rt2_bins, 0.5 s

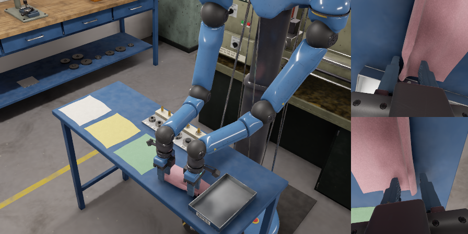R 521 -240 24, 0 0 -100, 99 -12 0, 36. L 542 -90 27, -1 0 -100, -99 12 1, 36. Base. Camera 1489 252 1141, -73 -34 -59, -44 90 3

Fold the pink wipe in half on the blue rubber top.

0 129 128 151 128 128 128 157 129 128 151 128 127 128 158 128 128 128
